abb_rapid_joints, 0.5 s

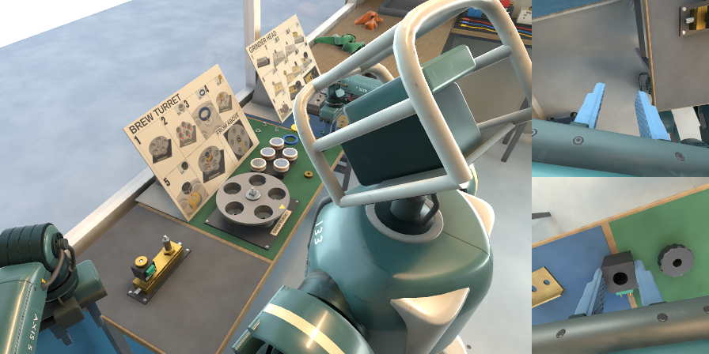R joints 76 74 -83 62 -91 83 -16, 441 -599 30, 0 0 -100, -9 100 0, 36. L joints 109 73 -96 114 -81 99 -154, 391 341 171, 1 1 -100, -26 -97 -1, 40. Torso joints 354. Base. Camera -30 390 761, 46 -60 -66, -79 -61 0
T_ROB_R: MoveAbsJ [76.3,73.6,-82.7,62.5,-90.6,83.4,-16.5], vmax, fine, tool0;
T_ROB_R: g_MoveTo 35.7;
T_ROB_L: MoveAbsJ [108.6,73.0,-95.9,113.8,-80.7,98.7,-153.8], vmax, fine, tool0;
T_ROB_L: g_MoveTo 40.4;
Set_torso [354.1];
Set_base [0.0,0.0,0.0];

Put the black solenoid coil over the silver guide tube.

T_ROB_R: MoveAbsJ [82.7,74.5,-79.9,64.5,-93.0,92.2,-16.3], vmax, fine, tool0;
T_ROB_R: g_MoveTo 29.7;
T_ROB_L: MoveAbsJ [108.5,72.9,-95.9,113.8,-80.8,98.8,-153.8], vmax, fine, tool0;
Set_base [-0.1,-0.1,0.0];
